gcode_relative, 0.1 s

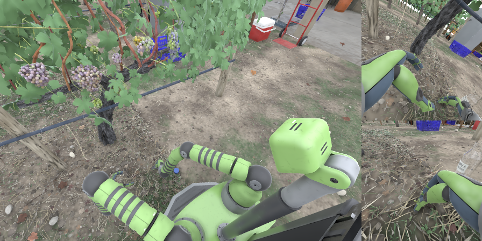R 659 45 15, 33 33 -88, 71 -71 0, 4, tips 16 24 147, 15 51 143, 6 35 76. L 600 292 228, 26 -81 -53, -95 -31 0, 103, tips 15 18 143, 23 -99 143, 6 -100 144. Camera 29 299 1438, 51 -40 -76, -56 -83 6

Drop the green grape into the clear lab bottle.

T1 G91 G1 X0.0 Y0.0 Z0.0 A0.0 B0.0 C0.0 S0.0
T2 G91 G1 X0.0 Y0.0 Z0.0 A0.0 B0.0 C0.0 S102.9
